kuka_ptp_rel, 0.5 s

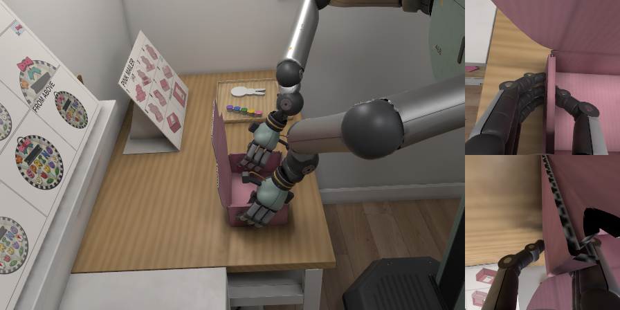R joints 87 32 -121 101 -37 -38 58, 611 -132 35, 56 7 -82, -4 100 6, 3, tips 0 -3 142, 23 18 144, 0 18 144, -23 17 146. L joints 90 23 -125 99 -43 -40 -113, 617 110 39, 59 -1 -81, -3 -100 -1, 3, tips 0 20 143, 23 -2 144, 0 -1 144, -23 -1 145. Torso joints 770. Base. Camera 610 963 890, 3 -80 -60, -100 1 -6

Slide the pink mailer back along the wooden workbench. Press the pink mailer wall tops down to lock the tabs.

R: PTP_REL {A1 0.15, A2 0.24, A3 -0.01, A4 0.66, A5 -0.13, A6 -0.43, A7 0.22}
R: GRIP(0.0)
R: SET_thumb({thumb_x 0.0, thumb_y -1.0, thumb_z 1.0})
R: SET_middle({middle_x 0.0, middle_y -1.2, middle_z -0.2})
L: PTP_REL {A1 0.14, A2 0.13, A3 0.06, A4 0.63, A5 -0.34, A6 -0.43, A7 0.39}
L: GRIP(0.0)
SET_base({forward 34.5, left -24.2, turn_left -0.23})
